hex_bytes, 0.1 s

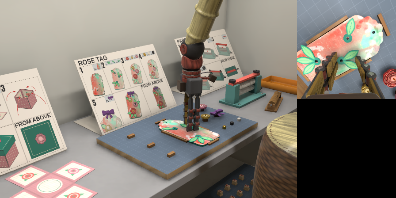R 145 533 1206, 0 100 0, -27 0 96, 46. Camera 582, 0 34 94, 100 1 0

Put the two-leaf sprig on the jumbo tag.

800800800800800800899
